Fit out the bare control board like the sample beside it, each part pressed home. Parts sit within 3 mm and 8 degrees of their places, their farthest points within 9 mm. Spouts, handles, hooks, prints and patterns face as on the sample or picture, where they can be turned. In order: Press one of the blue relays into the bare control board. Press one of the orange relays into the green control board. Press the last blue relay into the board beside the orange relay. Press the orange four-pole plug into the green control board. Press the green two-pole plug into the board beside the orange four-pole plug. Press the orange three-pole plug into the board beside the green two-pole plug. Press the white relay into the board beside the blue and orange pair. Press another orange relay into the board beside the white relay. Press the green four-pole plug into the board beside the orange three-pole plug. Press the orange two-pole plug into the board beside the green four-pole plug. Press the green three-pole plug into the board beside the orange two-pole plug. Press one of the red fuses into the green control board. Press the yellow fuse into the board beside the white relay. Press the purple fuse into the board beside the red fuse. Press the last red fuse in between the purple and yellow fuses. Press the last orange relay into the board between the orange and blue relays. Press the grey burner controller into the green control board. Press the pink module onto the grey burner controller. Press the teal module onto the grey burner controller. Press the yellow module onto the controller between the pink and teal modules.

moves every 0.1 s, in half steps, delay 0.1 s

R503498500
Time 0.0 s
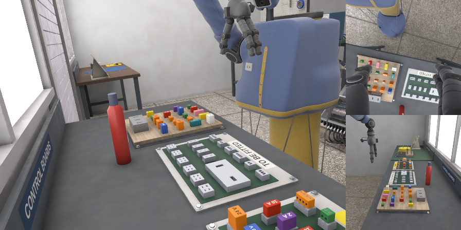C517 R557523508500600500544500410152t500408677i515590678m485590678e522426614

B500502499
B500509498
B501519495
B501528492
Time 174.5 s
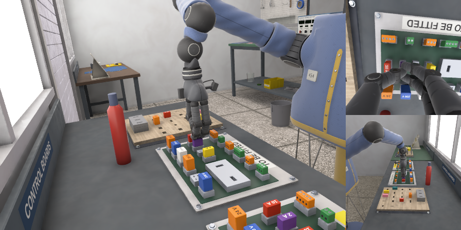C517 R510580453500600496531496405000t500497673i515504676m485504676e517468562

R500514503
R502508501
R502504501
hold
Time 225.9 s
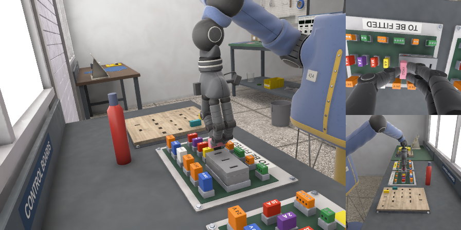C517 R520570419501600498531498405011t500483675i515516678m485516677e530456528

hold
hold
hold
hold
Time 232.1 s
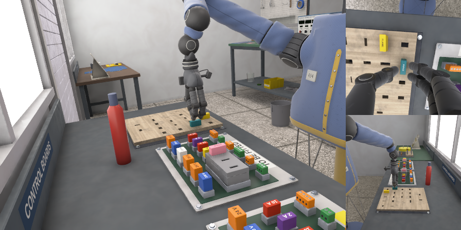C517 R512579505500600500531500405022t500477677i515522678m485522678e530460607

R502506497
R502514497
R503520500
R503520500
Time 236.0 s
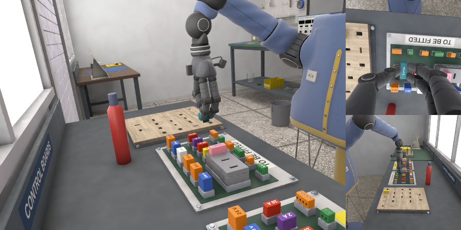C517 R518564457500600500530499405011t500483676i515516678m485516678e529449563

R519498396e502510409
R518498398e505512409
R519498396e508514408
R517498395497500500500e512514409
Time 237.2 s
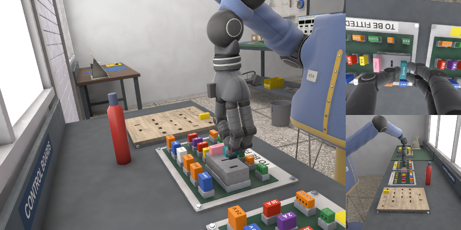C517 R526569398501600498530498405011t500483676i515516678m485516678e537459508

R502506501
R503500502
hold
hold
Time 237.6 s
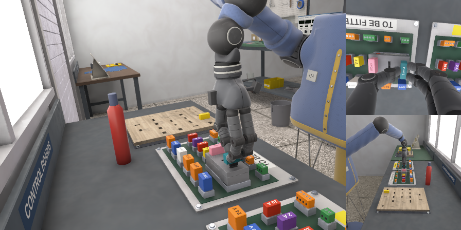C517 R527571398501600497530497405011t500483676i515516678m485516678e536459508

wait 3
R502498501
hold
R502498501
hold
hold
R504500501
R504500501500498500500
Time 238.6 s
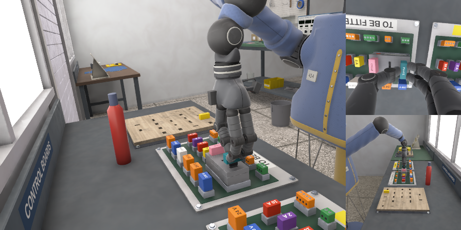C517 R526571398501600497530497405011t500483676i515516678m485516678e536459509

R504502501
R503502500
R503504500
R503504500
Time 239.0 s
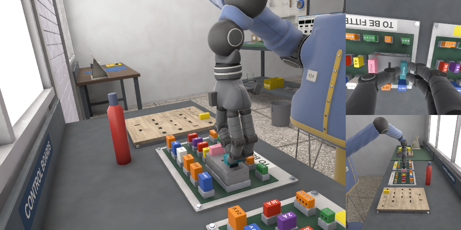C517 R527572398501600497531497405011t500483676i515516678m485516678e536460509

R503506500
R502508501
R502508501
hold
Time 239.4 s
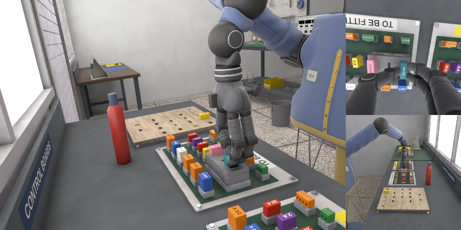C517 R527573398501600497531496405011t500483676i515517678m485516678e535460509

hold
hold
R503512500
R503520500
R503524500
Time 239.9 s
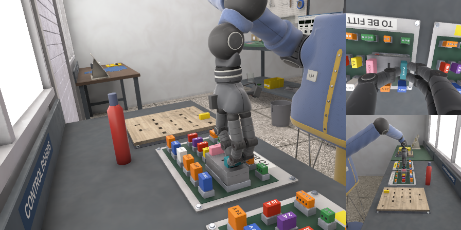C517 R527574398501600496531496405011t500484676i515517678m485516678e535461509

R502524501
R502522501
hold
R503518500
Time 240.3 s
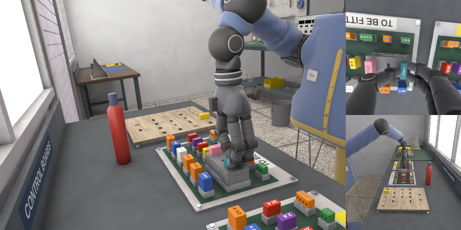C517 R527575398501600496531496405010t500484675i515517677m485517677e534462508

R503512500
R503506500
R503500500
hold
hold
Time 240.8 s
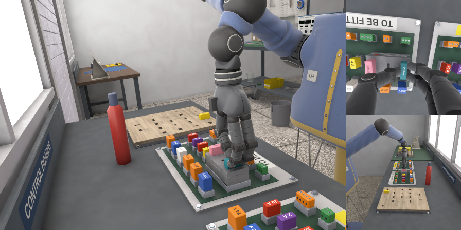C517 R527575398501600496531496405011t500484675i515517678m485516678e534462508

R502498501t500519491i500484494m500484494
Rt500507497i500494498m500494498
R502496501t500499500i500501500m500501500
Rt500498500i500502500m500502500
R503498500t500497500i500503500m500503500
R503496500t500496500i500503500m500503500
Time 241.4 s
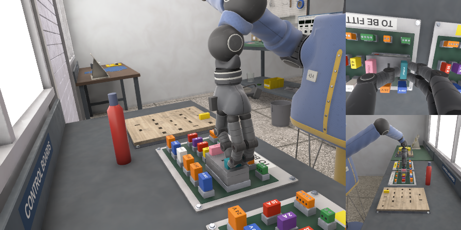C517 R527575398501600497531497405016t500481676i515519678m485519678e534462509

R503488500t500488501i500511500m500512500e507494497
R503478502t500484501i500515500m500516500e510486500
R503460509500490500500t500487500i500513500m500513500
R502448521500480500500
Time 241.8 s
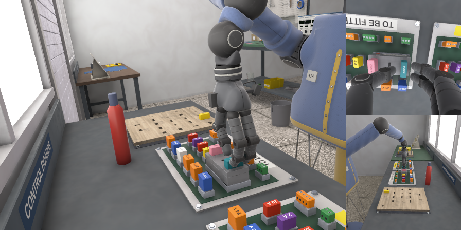C517 R527572399501600497532497405041t500468677i515531678m485532678e536460509

R498456555500472500500t500497500
R499474589503468500500
R496486611503466500500e487466596
R496494614500466500500e487470599
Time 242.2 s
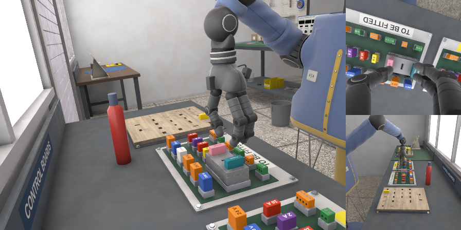C517 R526564412501600498551497414050t500463677i515536678m485536678e536452519

R496496614500466500500e488474601
R498498615503464500500e492480599
R496498614503464500500e496482597
R497498613503466500500e500482598
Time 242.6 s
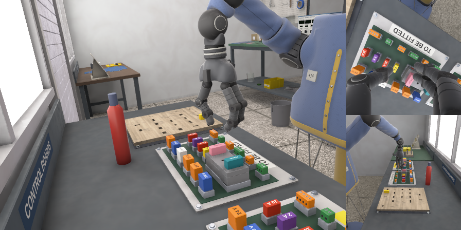C517 R525564436501600498571497430051t500463677i515536678m485536678e534446541

R496498614503466500500e505482598
R499498614502466501500e507484598
R498498615502466501500e511488600
R497496613503466500500e513490597
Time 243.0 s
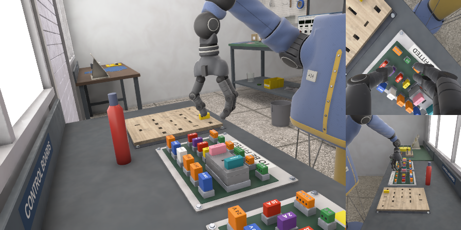C517 R525564461501600498586498449051t500463677i515536678m485536678e536442564

R496498611503466500500e517494597
R496496611502466501500e521494600
R497498613502466501500e524498599
R498496611502466501500e526500599
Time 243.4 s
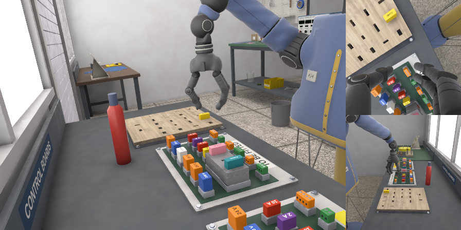C517 R524564485501600499596499472051t500463677i515536678m485536678e540440586

R497498613503466500500e531504599
R497496613502466501500e532508601
R497500613502466501500e535512600
R499508607503466502500e527522594
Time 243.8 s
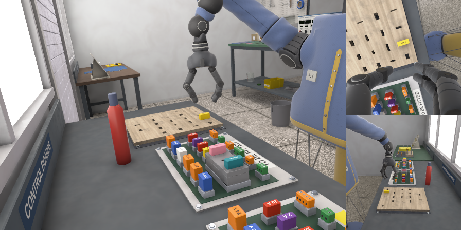C517 R523564509501600499600499497051t500463677i515536678m485536678e547441608

R498534579503466502500e493552576
R498558548502466501500e467564548
R498564520503470500500e464550516
R500548503502476501500e474528499
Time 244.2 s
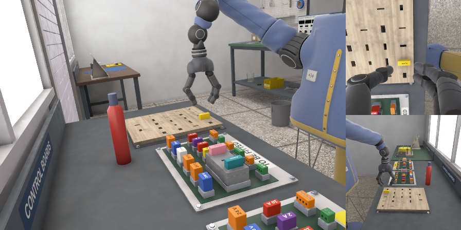C517 R522573524500600499598500522051t500463677i515536678m485536678e547449624

R505528496502486501500
R506514499
R503506500
hold
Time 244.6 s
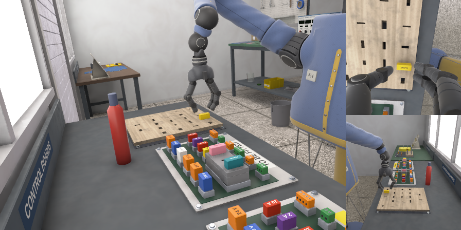C517 R522579524500600500595500530051t500463677i515536678m485536678e543453623

R501498498
hold
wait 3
R502498497
hold
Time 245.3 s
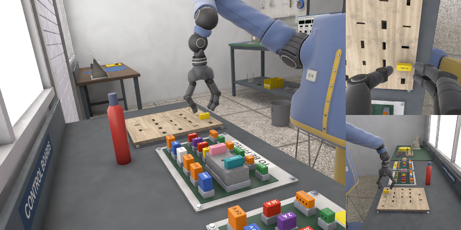C517 R522579524500600500595500530051t500463677i515536678m485536678e543453623

hold
hold
R504506498e493516507
R504514498e483530510
R502520497e476538510
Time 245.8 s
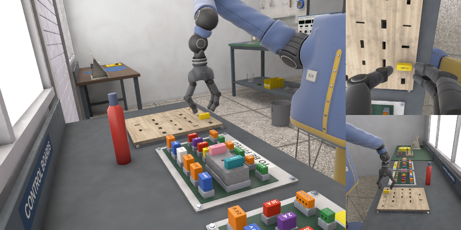C517 R522580524500600500595500530051t500463677i515536678m485536678e542454623

R502520497e476536510
R503516500e483526507
R503508500
R504502498
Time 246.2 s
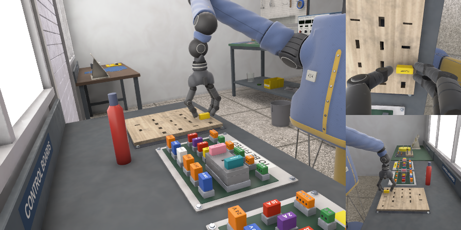C517 R522584524500600500595500530051t500463677i515536678m485536678e538460624

R504502498
hold
hold
hold
